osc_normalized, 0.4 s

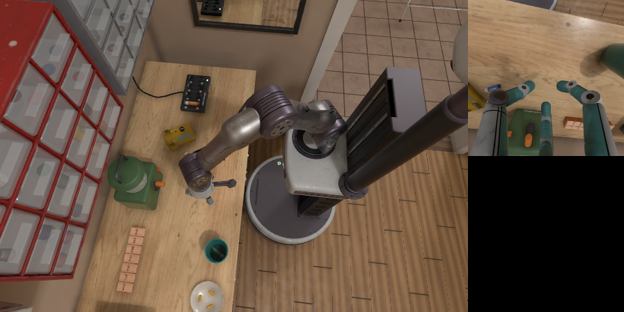R 392 217 122, 0 0 -100, 35 94 0, 36, tips 0 -25 123, 21 12 123, -21 12 123. Camera 272 428 996, 5 -37 -93, -99 -11 0

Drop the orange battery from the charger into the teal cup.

[0.170, -0.517, -0.039, -0.001, 0.000, 0.169, 0.40, 0.000, 0.000, 0.000, 0.000, 0.000, 0.000, 0.000, 0.000, 0.000]
